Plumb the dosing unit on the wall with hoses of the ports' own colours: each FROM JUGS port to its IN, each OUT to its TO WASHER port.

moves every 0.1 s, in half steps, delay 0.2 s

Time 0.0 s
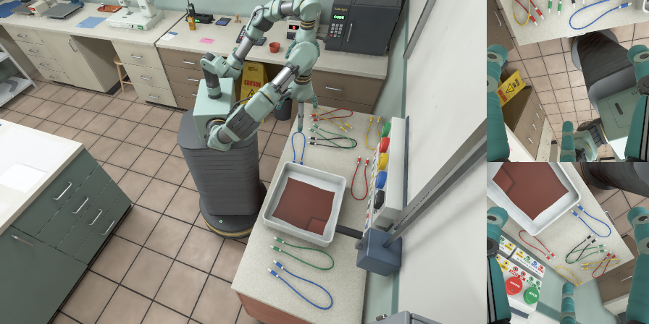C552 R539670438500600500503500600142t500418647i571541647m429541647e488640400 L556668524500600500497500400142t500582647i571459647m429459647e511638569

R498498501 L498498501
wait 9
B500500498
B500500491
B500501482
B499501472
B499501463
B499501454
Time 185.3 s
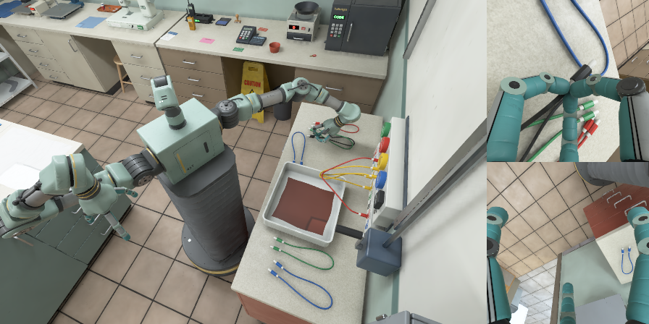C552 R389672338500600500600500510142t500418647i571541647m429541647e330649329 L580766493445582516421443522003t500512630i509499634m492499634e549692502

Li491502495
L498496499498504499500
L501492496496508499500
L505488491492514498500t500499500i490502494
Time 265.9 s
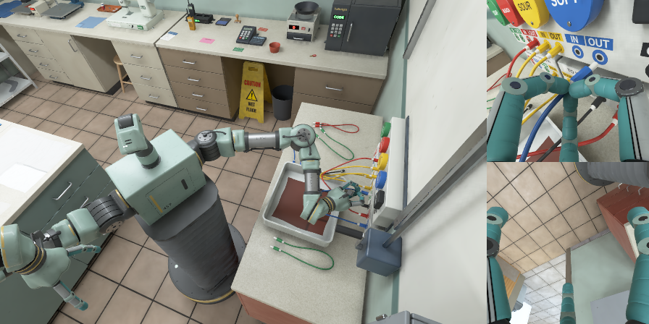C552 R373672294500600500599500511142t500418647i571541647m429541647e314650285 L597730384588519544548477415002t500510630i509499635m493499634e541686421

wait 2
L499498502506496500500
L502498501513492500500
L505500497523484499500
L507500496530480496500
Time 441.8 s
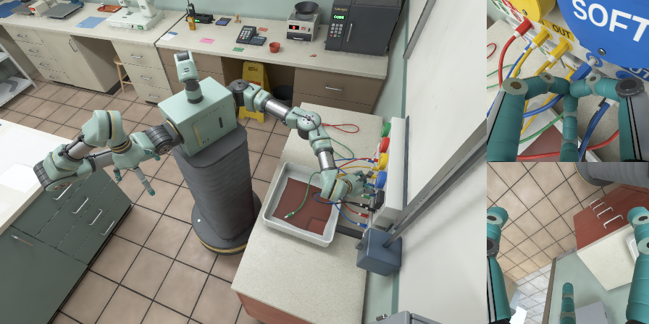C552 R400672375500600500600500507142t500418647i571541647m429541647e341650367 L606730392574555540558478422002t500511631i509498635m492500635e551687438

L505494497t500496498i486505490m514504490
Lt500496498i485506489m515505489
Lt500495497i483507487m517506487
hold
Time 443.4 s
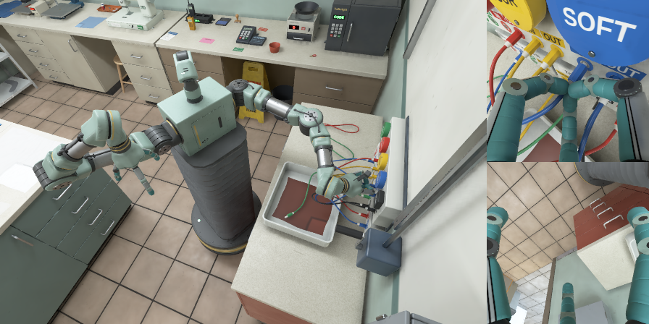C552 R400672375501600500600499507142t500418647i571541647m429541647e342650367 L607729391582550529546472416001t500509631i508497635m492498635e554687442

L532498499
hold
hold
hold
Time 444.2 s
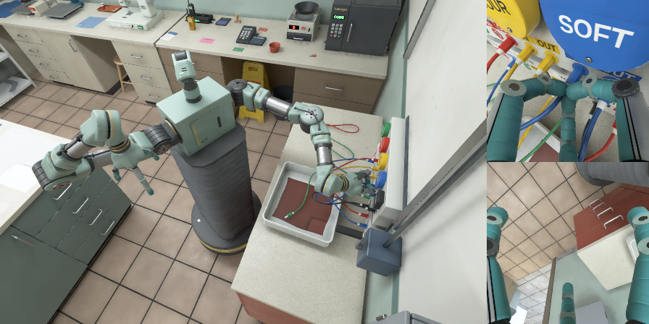C552 R399672375501600500600499507142t500418647i571541647m429541647e342650367 L609729390585548523541469414001t500507629i507495635m491496635e556687445

L488500505501500498500m518509488
L488498505
hold
L493496504
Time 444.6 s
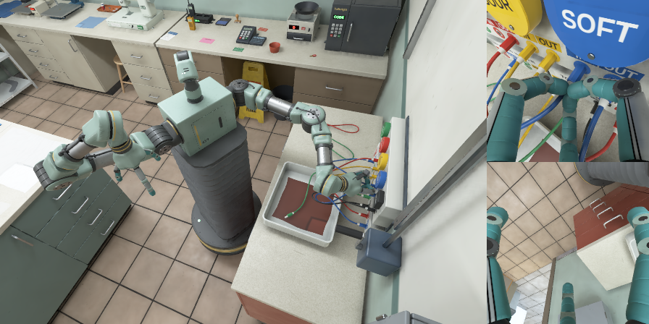C552 R401672375500600500600500508142t500418647i571541647m429541647e342650367 L608730391585547524541469414001t500509630i508497635m492499635e557687446

hold
hold
Lm518506487
hold
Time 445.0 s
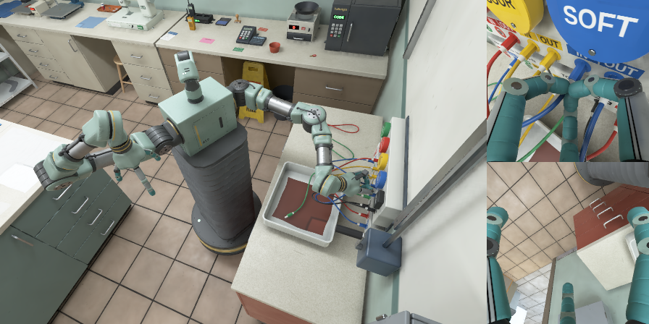C552 R400672375500600500600500507142t500418647i571541647m429541647e342650367 L608730391585547524541469414001t500510631i508499635m492500635e557686446

Lt500496497i485505488m515505488
L498498501t500502499i495500493m505499493
Lt500509502i506493497m493493497
Lt500511502i510491498m489491498
Li510490499m489489499
Li507495500m493493500
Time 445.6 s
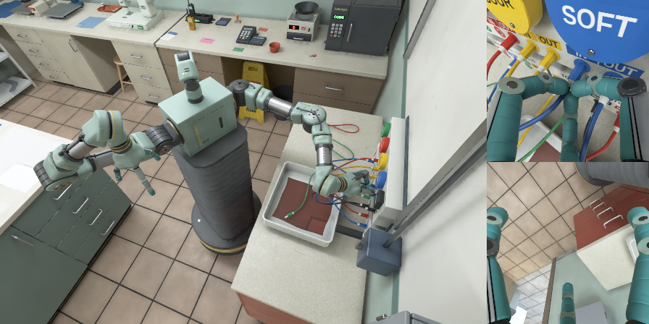C552 R400672375500600500600500507142t500418647i571541647m429541647e341650367 L608730391585547524541469414009t500515632i511496632m490497632e557686446

Lt500501500i502498500m498497500
hold
hold
L503498503
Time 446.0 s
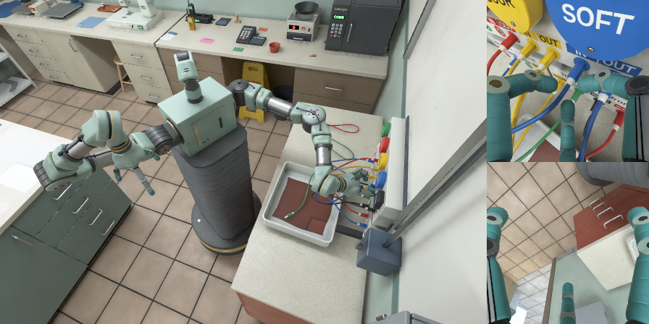C552 R400672375500600500600500507142t500418647i571541647m429541647e341650367 L607730391585547523541469414027t500521633i518489632m481489632e557686446

hold
hold
L499496502
L497494503
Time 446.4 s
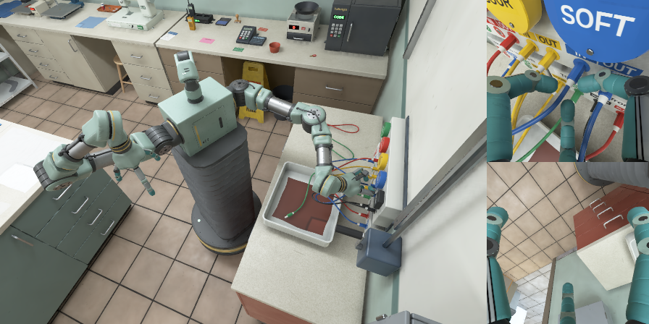C552 R400672375500600500600500507142t500418647i571541647m429541647e341650367 L608730390585547524541469414027t500521633i518489632m481489632e557687446

L493490502
L485482500
L475474499
L465464498
L454454499
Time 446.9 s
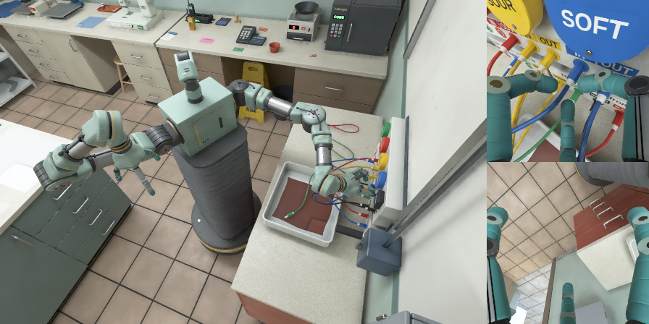C552 R400672375500600500600500507142t500418647i571541647m429541647e341650367 L606728390585547523541469414027t500521633i518489632m481489632e557686446

L445442503
L445442503
L453448505
L467464505
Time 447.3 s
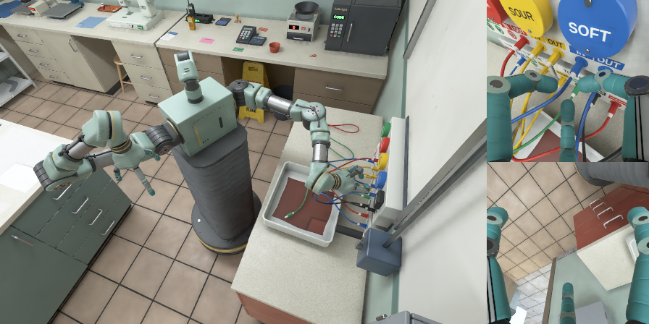C552 R400672375500600500600500507142t500418647i571541647m429541647e341650367 L599721389585547523540469414027t500521633i518489632m481489632e556681445

L482478505
hold
hold
hold
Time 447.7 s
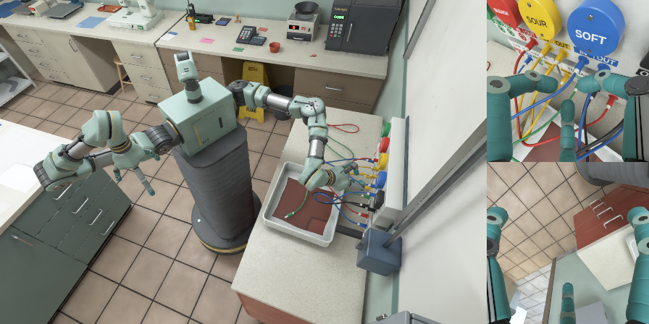C552 R400672375500600500600500507142t500418647i571541647m429541647e341650367 L594716389585547523540469414027t500521633i518489632m481489632e555675445

hold
L499500516494496500500
L501502534487490502500
L502504565474476505500
L504506593462462508500
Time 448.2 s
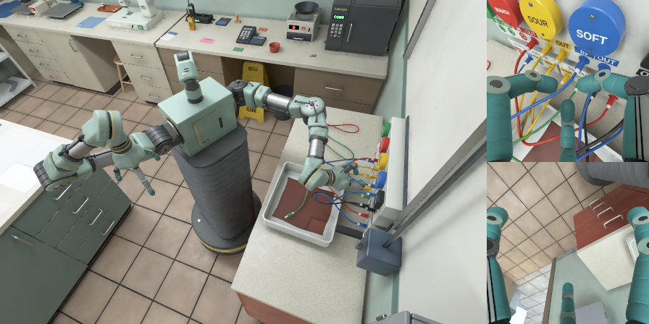C552 R400672375500600500600500507142t500418647i571541647m429541647e341650367 L594716390585547524541468415027t500521633i518489632m481489632e555674445

L505504624449446510500
L507504646440434512500
L507502660436424511500
L505504666437416509500
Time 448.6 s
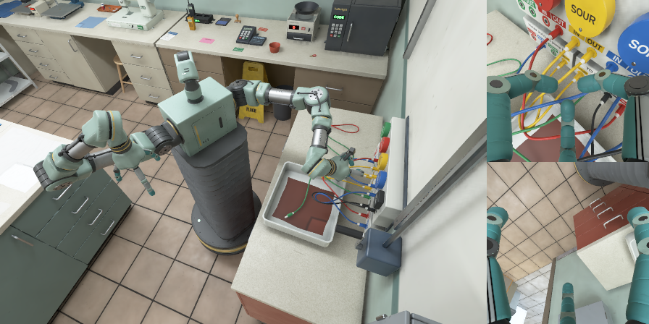C552 R400672375500600500600500507142t500418647i571541647m429541647e341650367 L594717405577556529559454434027t500521633i518489632m481489632e559669453

L505510668441412508500
L507518669446410505500
L507526667451408502500
L508534665458406502500
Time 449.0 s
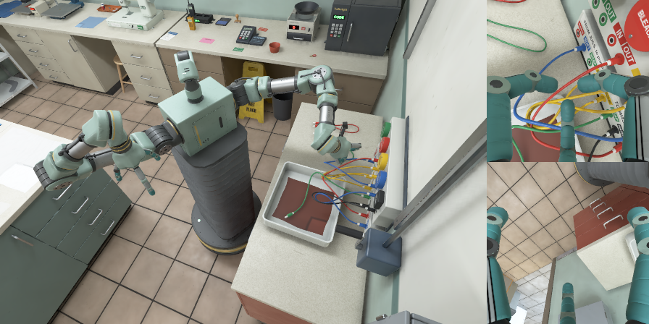C552 R400672375500600500600500507142t500418647i571541647m429541647e341650367 L595719431559571538580442484027t500521633i518489632m481489632e565659474

L506540664463406499500e514522637
L506542664469404499500e510538636
L506542664473404498500e504550637
L506540664478402498500e497558632
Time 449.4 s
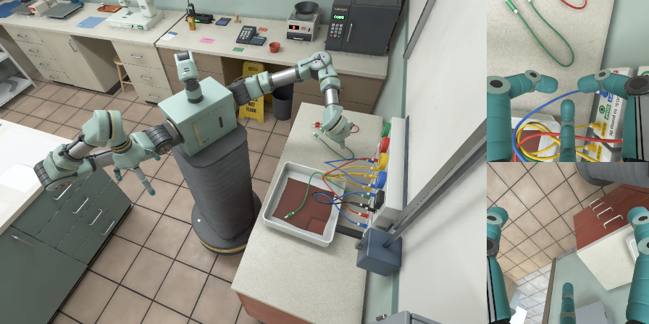C552 R400672375500600500600500507142t500418647i571541647m429541647e341650367 L596725457537582544574445539027t500521633i518489632m481489632e568658497

L506544658485400496500e490558620
L506552650491398495500e486560604
L507570633497398495500e490568576
L507590619502398494500e492568556
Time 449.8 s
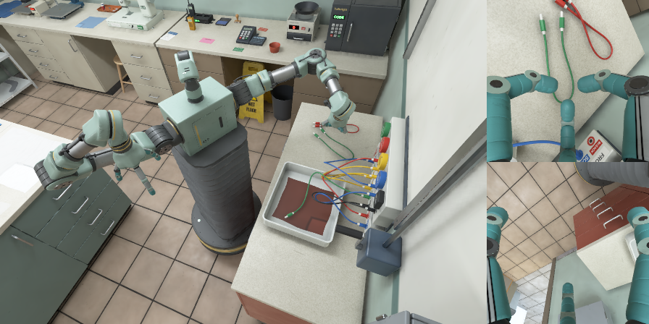C552 R401672375500600500600500507142t500418647i571541647m429541647e342650367 L596732483513587548540452578027t500521633i518489632m481489632e568667519

L505612604508398494500e500570527
L505628591512400493500e504568509
L504630578516410494500e509562490
L502622563516422494500
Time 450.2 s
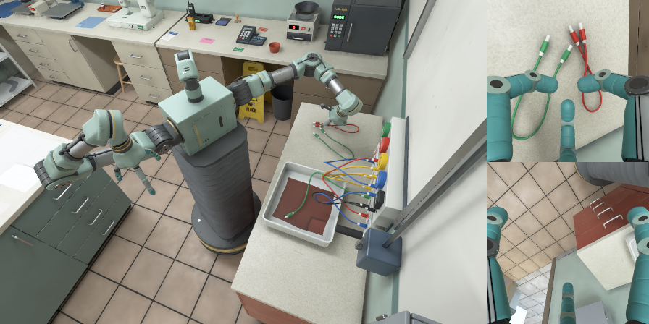C552 R401672375500600500600500507142t500418647i571541647m429541647e342650367 L597747502487586549491450586027t500521633i518489632m481489632e566678531

L503600547514442496500
L499580531509462496500
L499554516505478497500
L498532508e504522487
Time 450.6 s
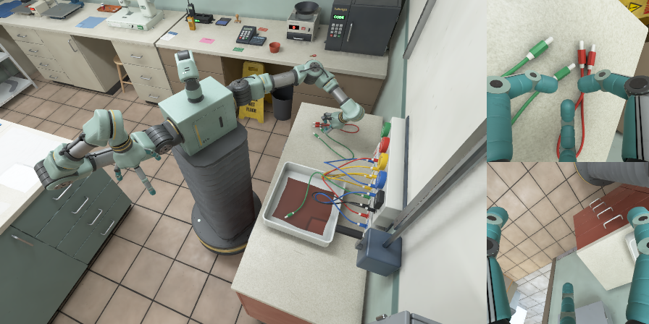C552 R401672375500600500600500507142t500418647i571541647m429541647e342650367 L597767512468583547456444570027t500521633i518489632m481489632e568687528

L498514501e502518494
hold
hold
L498498501
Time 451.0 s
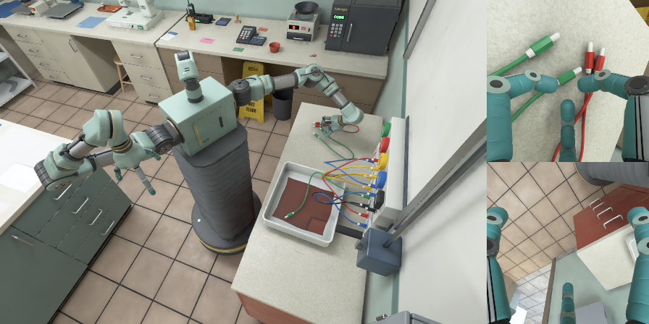C552 R401672375500600500600500507142t500418647i571541647m429541647e342650367 L597773513466582546451443566027t500521633i518489632m481489632e568691526

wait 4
L497496497
hold
hold
hold
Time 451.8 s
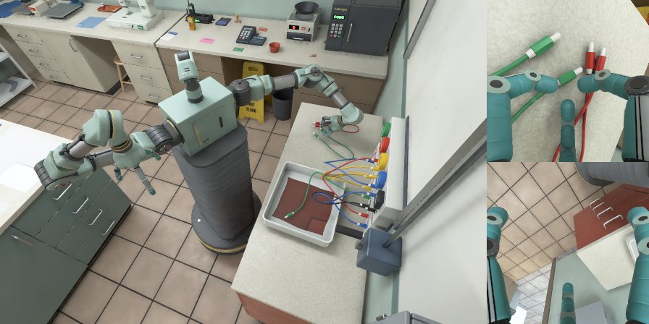C552 R401672375500600500600500507142t500418647i571541647m429541647e342650367 L597773513466582546451443566027t500521633i518489632m481489632e568691526

hold
L498498501500502500500t500496500i496503500m504502500
L498502499500506500500
L498506499500512500500t500499500i500501500m500501500
L498510499500516500500t500497498i497502498m503502498
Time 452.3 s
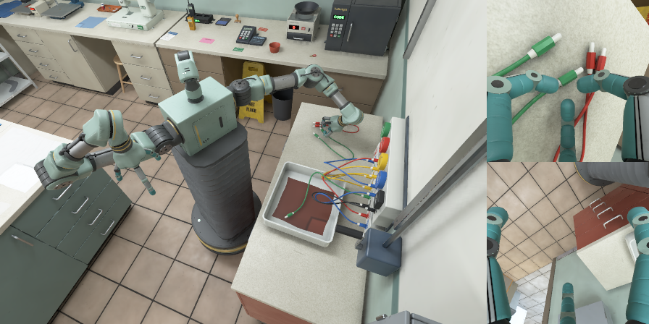C552 R401672375500600500600500507142t500418647i571541647m429541647e342650367 L597773513466582546451443566023t500519633i516490633m483490632e568691526

L498512499500518500500t500499500i499500500m501501500
L498512499500518500500t500498499i496502498m504502499
L498512499500516500500t500496498i493504496m507504497
L498510499t500500501i501500501m500500501
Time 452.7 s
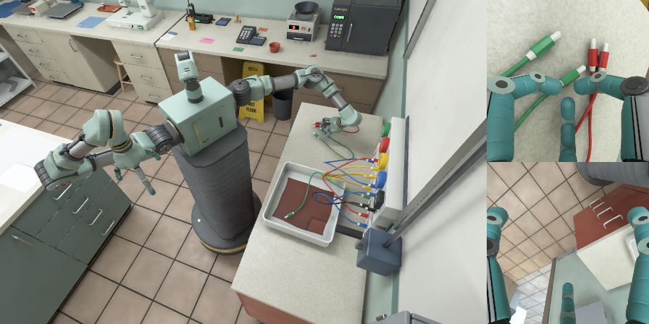C552 R401672375500600500600500507142t500418647i571541647m429541647e342650367 L597774513469582548456443570018t500517632i514492632m485492631e568692526

L498510499500506500500
L498510501
L498512501
L498512501
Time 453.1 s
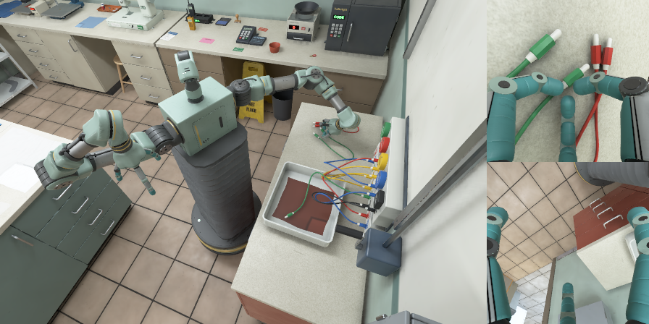C552 R401672375500600500600500507142t500418647i571541647m429541647e342650367 L597777513473582550462443572015t500516633i513493632m487492632e569693525

L498512501
L498510501
L498510501
L498510501
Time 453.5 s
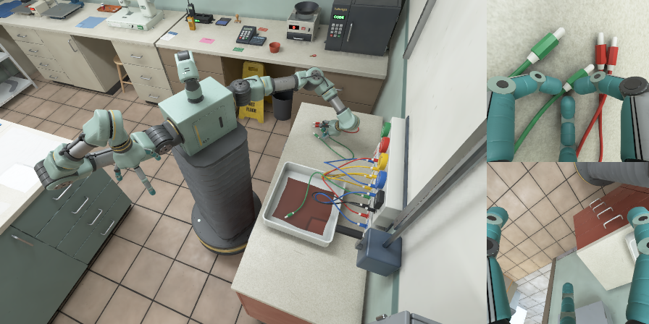C552 R401672375500600500600500507142t500418647i571541647m429541647e342650367 L597779513473582550462443573017t500516633i514492633m486492632e569694524

L498496501
hold
Li500499500
hold
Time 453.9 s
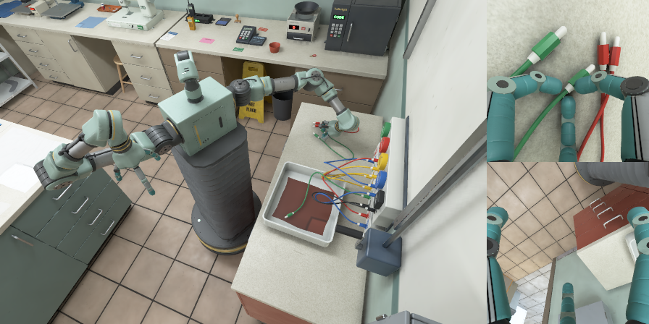C552 R400672375500600500600500507142t500418647i571541647m429541647e342650367 L597780513473582550462443573017t500517633i515492632m486492632e569695524

hold
hold
L498500499501502498500i497502500m503501500
L498502499i496503500m504502500
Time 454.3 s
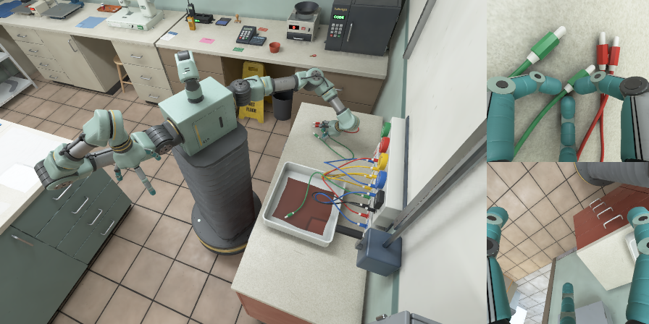C552 R401672375500600500600500507142t500418647i571541647m429541647e342650367 L597780513473582550462443573017t500517633i514491633m486492632e569694524

L498504499i496503500m504502500
L498506499i496503500m504503500
Li496502500m504503500
L498506501500500500500i495502500m504503500
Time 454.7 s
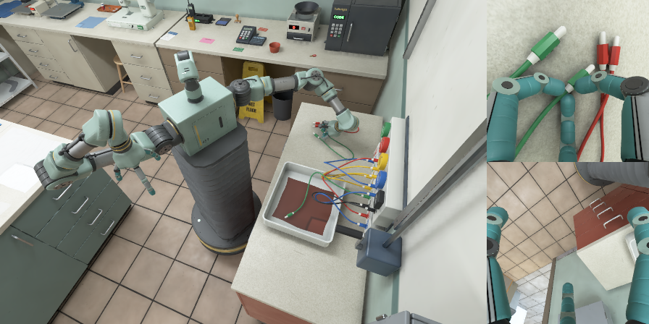C552 R400672375500600500600500507142t500418647i571541647m429541647e342650367 L597780513474582551462443573012t500518633i511494633m489494633e569694524

L498506501t500499500i495502500m505503500
Li495503499m501500499
L497502503t500498499i494503499
L497498503t500496498i495502496m505501497
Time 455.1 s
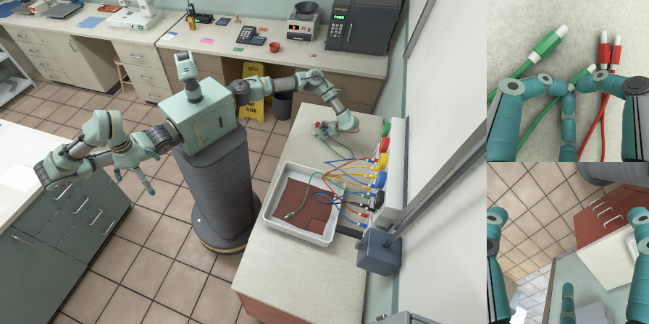C552 R400672375500600500600500507142t500418647i571541647m429541647e342650367 L597780512474582551462443573010t500520633i508496634m491496634e569695523

L497488503503500503500t500494497i494503495m508503496
L497476503507500504500
L498458501520500510500m508502496
L498446501533500516500t500498499i492502494m509502495
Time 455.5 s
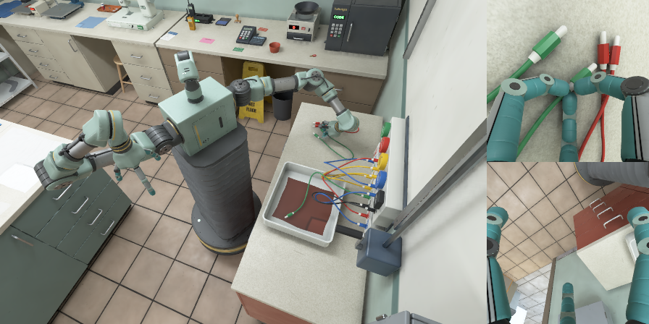C552 R401672375500600500600500507142t500418647i571541647m429541647e342650367 L597780512473581552463442572006t500515631i507498634m490497633e569695523

L498440499545500524500t500498500i491502494m510502495
L499440498551500525500t500498499i490503493m510502494
L499450498544500521500t500497499i489503492m511503493
L499462498533500516500t500499500i490502494m510502495
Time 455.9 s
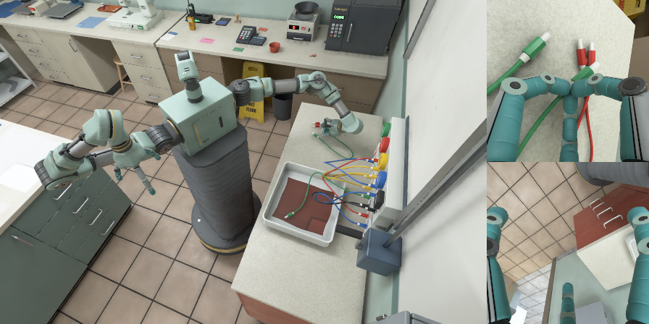C552 R401672375500600500600500507142t500418647i571541647m429541647e342650367 L597772513466568565468427560004t500513630i508499634m491499633e571694516

L498476501520500510500t500500501i491501495m509501496
L498486501
hold
hold
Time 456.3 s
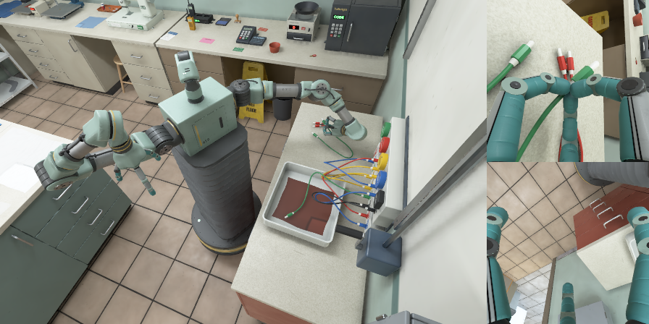C552 R401672375500600500600500507142t500418647i571541647m429541647e342650367 L597766513461552576476415546003t500512630i508499634m491499634e572695504

hold
hold
L497488495496506499500
L497476489492512498500i490502494
L498454479487522496500
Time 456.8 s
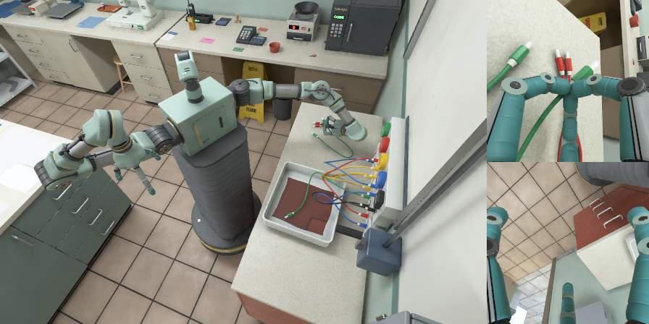C552 R401672375500600500600500507142t500418647i571541647m429541647e342650367 L597765513461551576476414545003t500512630i508499634m492499634e572695502

L497434468481532492500
L496408455473546492500
L496388443465558490500t500499500
L492370435460570495500
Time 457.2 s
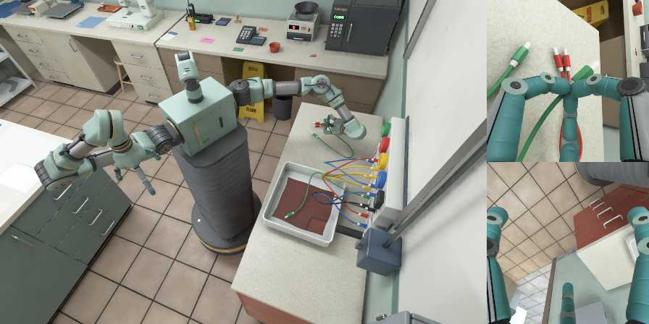C552 R401672375500600500600500507142t500418647i571541647m429541647e342650367 L597760510469556577480417552003t500512630i508499634m492499634e572689507

L487362432457580496500m510502494
L475364434462588501500
L466372440467592505500t500499500i488503493
L453388447475596507500t500498499i487503491m512503492
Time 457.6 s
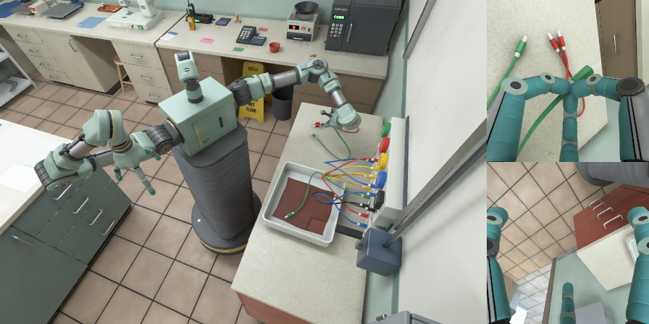C552 R401672375500600500600500507142t500418647i571541647m429541647e342650367 L597742500498572569499431572003t500511630i508499634m492499634e570677520

L446402451481600509500t500497498i486504490m513504491e477476551
L446420449488600507500t500496498i485505489m514504490
L456438443494600507500t500496498i484505488m515505489
L477456429497598503500t500496498
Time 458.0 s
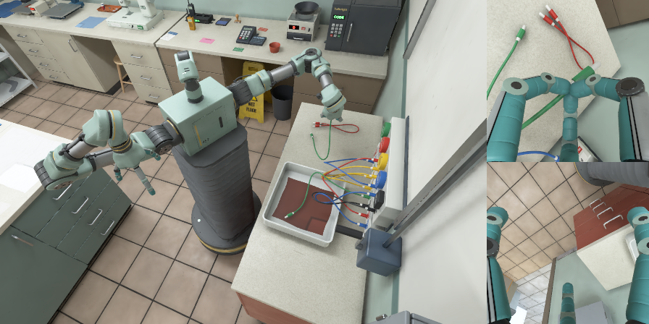C552 R401672375500600500600500507142t500418647i571541647m429541647e342650367 L592724490528583548540444573002t500511630i508499634m491499634e565671531

L500472415499596504500
L529486394499592502500t500500503i496498498m503498499
L552498380500590500500t500498503
L571510373500586500500
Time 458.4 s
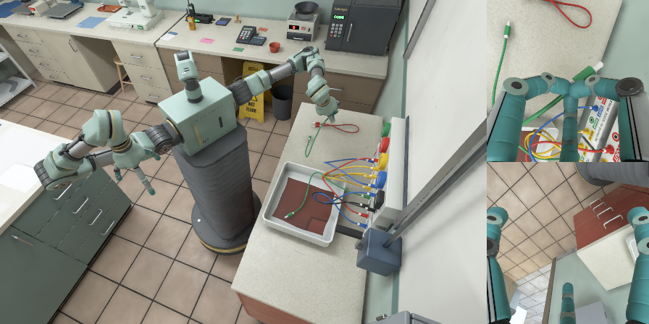C552 R400672375500600500600500507142t500418647i571541647m429541647e342650367 L588716478546585525574448542002t500510630i508500634m492499634e564672533

L581524374501582498500t500497502
L584544383499574498500t500496501
L571550408499560498500t500496500
L545536445t500495500m503501498
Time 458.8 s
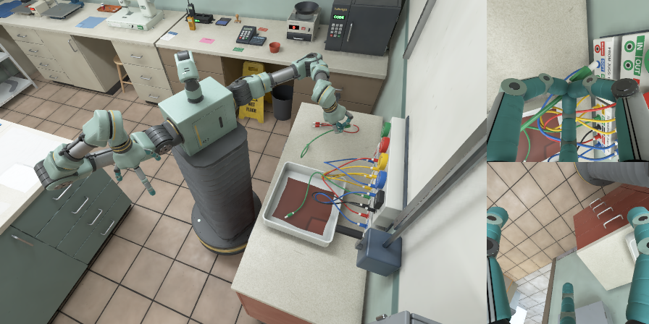C552 R401672375500600500600500507142t500418647i571541647m429541647e342650367 L598717458551586502586449502002t500508632i508496635m490496635e568677526

L521518477t500495500
Lt500499499i496503497m504502497
Lt500497497i493505495m507504495
Lt500498498i494505496m506504496
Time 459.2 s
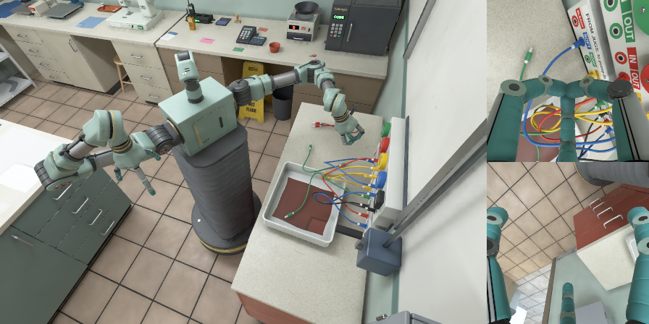C552 R401672375500600500600500507142t500418647i571541647m429541647e342650367 L607723446551585489583448481000t500504634i507494635m492495635e569682522

Lt500497498i494505495m506504496
L497500503500498500500i495504496m505504496
L491510510499490502500t500504499i500501497m500500497
L480526519500478506500t500512501i508496498m493496498
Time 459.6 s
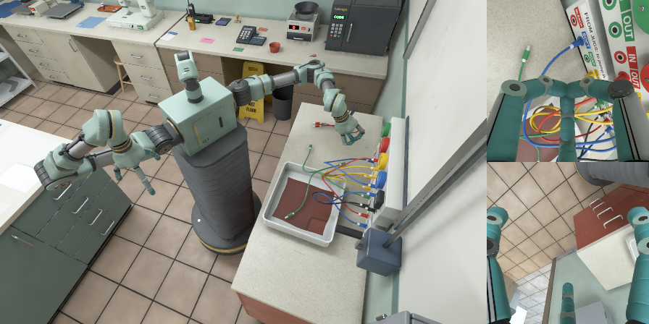C552 R400672375500600500600500507142t500418647i571541647m429541647e342650367 L607723446551585488583448480000t500505633i506495635m493495634e569682522

L462548537499456510500t500516500i512494498m489494498
L447568553500436515500t500512500m490494500
L429584571500414515500
L417592584502398513500i502499500m498499500
